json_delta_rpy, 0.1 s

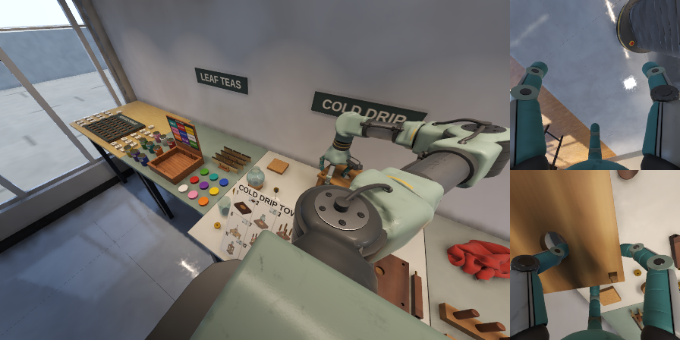R 78 -679 180, -5 -3 -100, 87 50 -5, 79, tips 0 -49 147, 41 23 146, -41 23 146. L 96 538 374, 0 0 -100, 0 -100 0, 142, tips 0 82 147, 71 -41 147, -71 -41 147. Base. Head -57 43. Camera 68 -71 695, 40 -61 -69, -84 -55 0

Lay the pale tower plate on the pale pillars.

{"right": {"grip": 0.45}}
